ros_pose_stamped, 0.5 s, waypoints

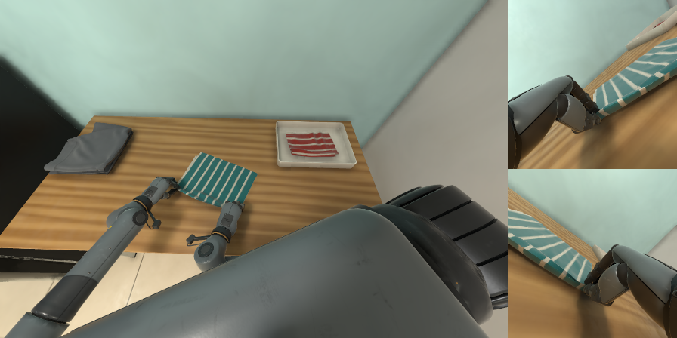R 350 -38 835, 37 -33 -87, 65 -58 49, 0, tips 17 32 122, 23 46 123, 6 45 123, -13 48 121. L 534 164 830, 37 -33 -87, -65 58 -49, 0, tips 16 -35 123, 24 -50 125, 6 -50 124, -13 -48 121. Base. Head -22 58. Camera 114 -26 1487, 49 -20 -85, -38 -93 0
right_pose: {position: {x: 0.3499, y: -0.0383, z: 0.8351}, orientation: {x: 0.882, y: 0.397, z: 0.104, w: 0.233}}
right_gripper: {position: 0.0000}
right_thumb: {thumb_x: 0.0168, thumb_y: 0.0321, thumb_z: 0.1222}
right_index: {index_x: 0.0234, index_y: 0.0457, index_z: 0.1233}
right_middle: {middle_x: 0.0056, middle_y: 0.0449, middle_z: 0.1232}
right_ring: {ring_x: -0.0126, ring_y: 0.0478, ring_z: 0.1210}
left_pose: {position: {x: 0.5343, y: 0.1641, z: 0.8301}, orientation: {x: -0.396, y: 0.882, z: -0.234, w: 0.104}}
left_gripper: {position: 0.0000}
left_thumb: {thumb_x: 0.0163, thumb_y: -0.0349, thumb_z: 0.1234}
left_index: {index_x: 0.0237, index_y: -0.0496, index_z: 0.1247}
left_middle: {middle_x: 0.0056, middle_y: -0.0499, middle_z: 0.1243}
left_ring: {ring_x: -0.0126, ring_y: -0.0478, ring_z: 0.1210}
base: {forward: 0.0000, left: 0.0000, turn_left: 0.000}
head: {pan: -0.385, tilt: 1.011}

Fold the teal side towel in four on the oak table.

right_pose: {position: {x: 0.3485, y: -0.0365, z: 0.8330}, orientation: {x: 0.882, y: 0.397, z: 0.104, w: 0.233}}
right_thumb: {thumb_x: 0.0220, thumb_y: 0.0671, thumb_z: 0.1052}
right_index: {index_x: 0.0214, index_y: 0.0254, index_z: 0.1116}
right_middle: {middle_x: 0.0056, middle_y: 0.0365, middle_z: 0.1180}
right_ring: {ring_x: -0.0122, ring_y: 0.0478, ring_z: 0.1210}
left_pose: {position: {x: 0.5333, y: 0.1653, z: 0.8278}, orientation: {x: -0.396, y: 0.882, z: -0.233, w: 0.104}}
left_thumb: {thumb_x: 0.0228, thumb_y: -0.0750, thumb_z: 0.1023}
left_index: {index_x: 0.0216, index_y: -0.0250, index_z: 0.1114}
left_middle: {middle_x: 0.0056, middle_y: -0.0381, middle_z: 0.1178}
left_ring: {ring_x: -0.0131, ring_y: -0.0484, ring_z: 0.1210}
head: {pan: -0.383, tilt: 1.011}
